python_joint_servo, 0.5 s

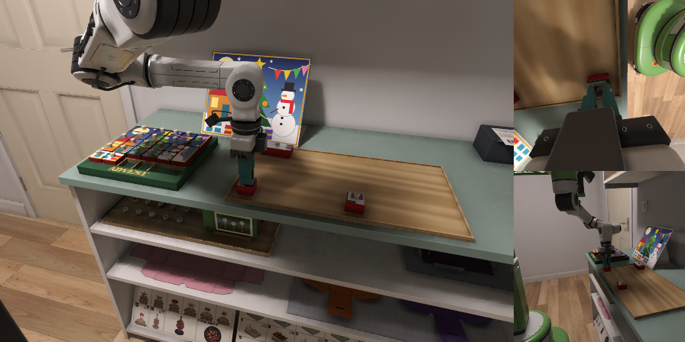R joints -64 69 118 137 -56 -88 8, 535 -37 50, -1 0 -100, -100 -4 1, 15. Torso joints 454. Base. Camera -86 -238 467, 82 23 -52, 27 -96 0
arm.servo_j([-1.117, 1.205, 2.062, 2.398, -0.974, -1.539, 0.146])
arm.gripper.move(0.015)
torso.move(0.454)
base.move(0.000, 0.000, 0.000)

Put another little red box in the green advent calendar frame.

arm.servo_j([-1.112, 1.218, 2.028, 2.421, -1.006, -1.560, 0.135])
arm.gripper.move(0.000)
